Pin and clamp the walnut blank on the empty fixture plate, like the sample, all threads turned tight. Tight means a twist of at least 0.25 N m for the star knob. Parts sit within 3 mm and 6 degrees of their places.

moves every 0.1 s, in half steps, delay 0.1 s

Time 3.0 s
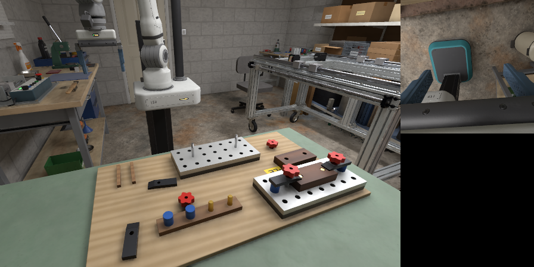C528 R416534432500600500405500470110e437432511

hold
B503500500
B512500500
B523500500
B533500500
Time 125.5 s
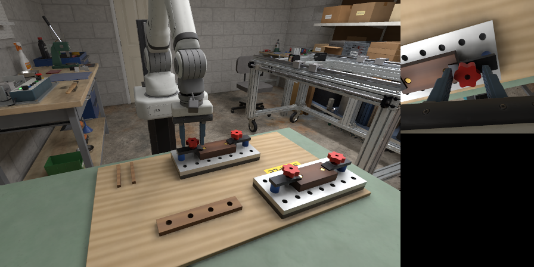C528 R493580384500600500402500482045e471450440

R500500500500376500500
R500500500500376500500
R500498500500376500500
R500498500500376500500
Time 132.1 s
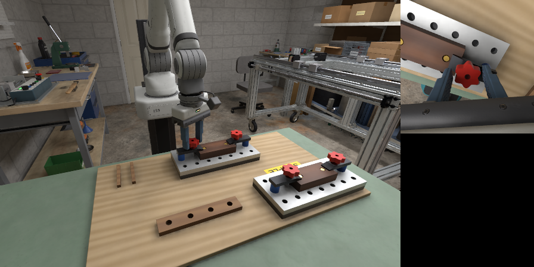C528 R493580385500600500441500419045e471450440

R500500500502376499500
R500500500500374500500
R500500500500374500500
R500500500500378500500
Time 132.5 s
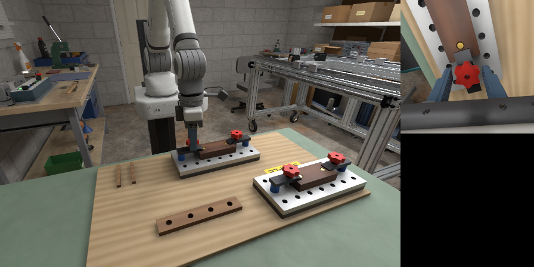C528 R493580384500600500525500403045e471450440

R500500500500388500500
R500498500499404498500
R501498502499432498500
R500500500500460500460
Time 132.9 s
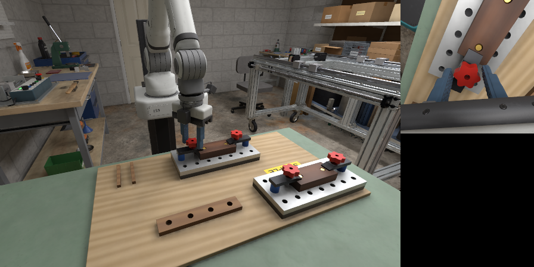C528 R493580384500600500580500440045e471450440

R500500500500482500460
R500500500500494500460
R500498500500500500465
hold
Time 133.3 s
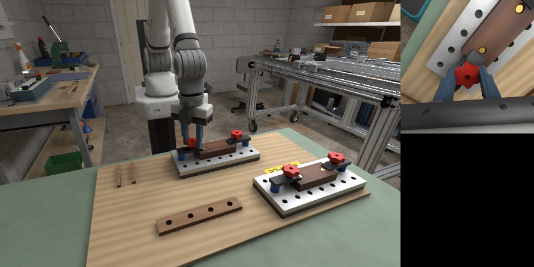C528 R493580384500600500590500457034e471450440

hold
R500500500500546500500
R500500500500594500500
R500500500500618500500
R500500500500618500500
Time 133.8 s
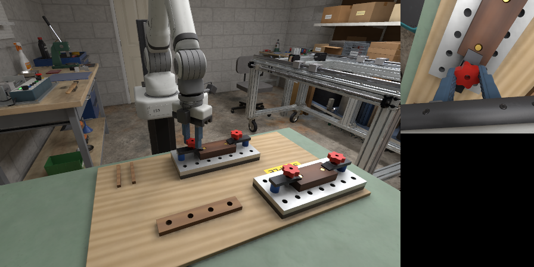C528 R493580384500600500579500439033e471450440

R500500500501618502500
R498500501501618502500
R498500501501618502500
R498500501501618502500
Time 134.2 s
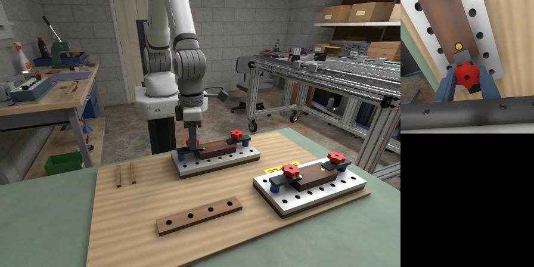C528 R493580384501600500497500400033e471450440

R498500501501618502500
R498500501501618502500
R499500503501618502500
R499500503501618502500
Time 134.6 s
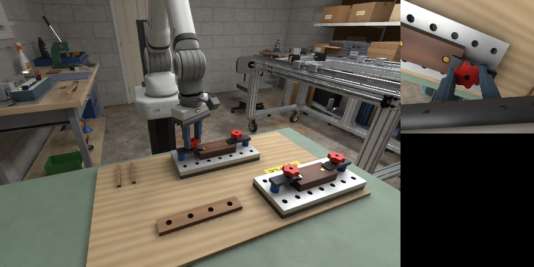C528 R493580384501600500431500427033e470450440

R499500503501618502500
R499500503501618502500
R501500502503620501500
R501500502503614501500
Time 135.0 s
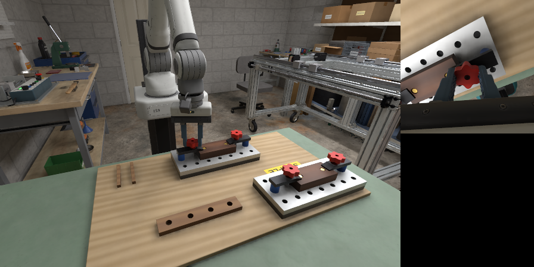C528 R493580384500600500400500502033e471450440

R501500502501590502500
R501500502500562500500
R501500502502548499500
R501500502502544499500
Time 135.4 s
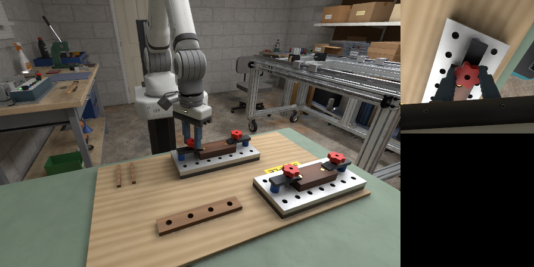C528 R493580384500600500426500567033e471450440

R501500502500544500500
R501500502502546499500
R501500502502546499500
R501500502502546499500
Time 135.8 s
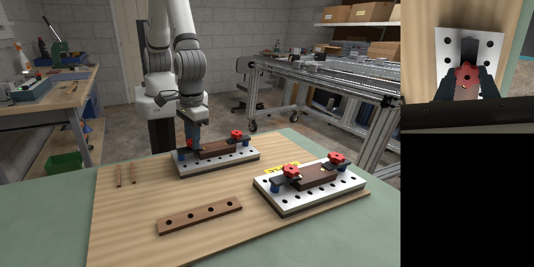C528 R493580384500600500454500589033e471450440

R501500502502546499500
R501500502502542499500
R501500502500528500500
R501500502500514500500
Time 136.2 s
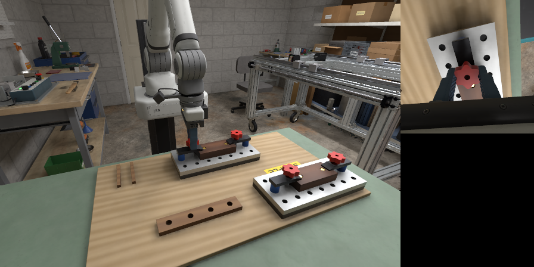C528 R493580384500600500482500598033e471450440

hold
hold
R501500502500504500512
hold
